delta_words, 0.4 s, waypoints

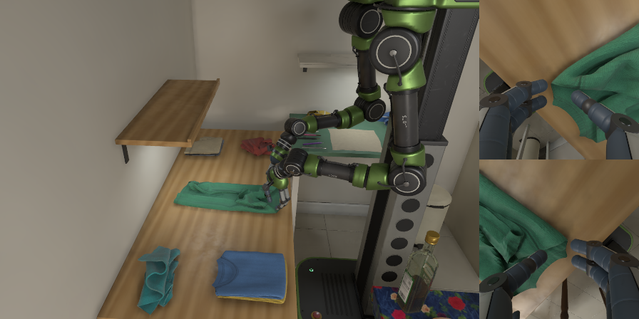R 153 831 1247, -5 100 -3, 81 6 58, 29, tips 0 -24 145, 12 23 146, -12 23 146. L 128 836 1090, -5 100 5, -69 -7 72, 30, tips 0 24 145, 12 -23 147, -12 -23 147. Base. Camera 891, 0 51 86, 100 1 0

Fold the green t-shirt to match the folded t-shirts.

R left 1 down 42 tipaway 0 open 1t500500500i500500500m500500500 L down 37 tipaway 0 open 1t500500500i500500500m500500500 B500500500
